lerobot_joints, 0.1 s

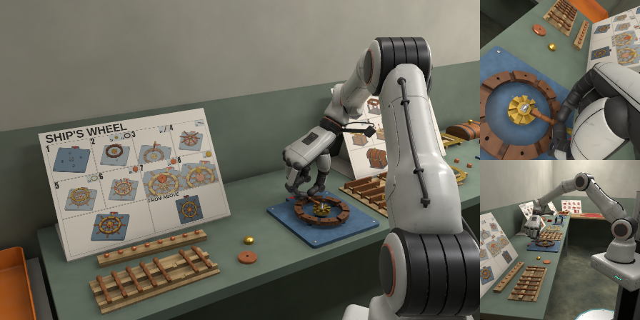R joints 67 42 76 3 98 -158, 380 -484 32, 0 0 -100, 65 76 0, 0, tips 24 54 155, 26 78 157, 10 64 89, -14 61 79, -31 60 72. Torso joints 508. Base. Camera 81 583 603, 39 -84 -38, -91 -42 -1
{"j1.pos": 67.3, "j2.pos": 42.4, "j3.pos": 75.8, "j4.pos": 2.6, "j5.pos": 98.5, "j6.pos": -157.8, "grip.pos": 0, "thumb_x.pos": 24.2, "thumb_y.pos": 54.3, "thumb_z.pos": 154.7, "index_x.pos": 26.1, "index_y.pos": 77.8, "index_z.pos": 156.6, "middle_x.pos": 9.6, "middle_y.pos": 63.6, "middle_z.pos": 88.8, "ring_x.pos": -14.2, "ring_y.pos": 61.3, "ring_z.pos": 79.4, "little_x.pos": -31.1, "little_y.pos": 59.7, "little_z.pos": 72.2, "t1.pos": 508.2, "forward.pos": 0.0, "left.pos": 0.0, "turn_left.pos": 0.0}

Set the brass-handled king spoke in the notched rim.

{"j1.pos": 67.3, "j2.pos": 42.4, "j3.pos": 76.1, "j4.pos": 2.8, "j5.pos": 98.1, "j6.pos": -157.9, "grip.pos": 0, "thumb_x.pos": 25.2, "thumb_y.pos": 59.7, "thumb_z.pos": 152.4, "index_x.pos": 27.2, "index_y.pos": 72.0, "index_z.pos": 153.7, "middle_x.pos": 9.6, "middle_y.pos": 63.7, "middle_z.pos": 88.8, "ring_x.pos": -14.4, "ring_y.pos": 61.7, "ring_z.pos": 79.0, "little_x.pos": -30.5, "little_y.pos": 59.7, "little_z.pos": 72.2, "t1.pos": 508.2, "forward.pos": 0.0, "left.pos": 0.0, "turn_left.pos": 0.0}
